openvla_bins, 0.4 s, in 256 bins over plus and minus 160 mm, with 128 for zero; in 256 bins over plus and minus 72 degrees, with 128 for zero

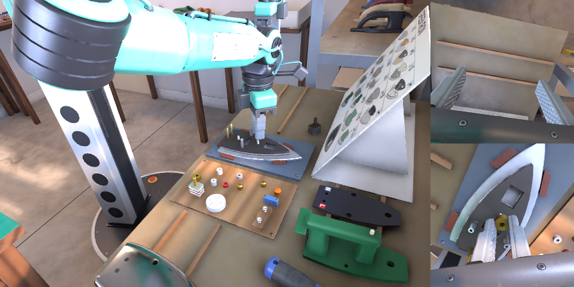R 105 -30 691, 9 81 58, 18 56 -81, 17. L 157 -281 818, 10 80 59, 48 -56 68, 91. Base. Camera 1254, -11 -81 -58

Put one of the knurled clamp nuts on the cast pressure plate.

128 130 130 128 128 128 32 128 128 128 128 128 128 211 128 128 128
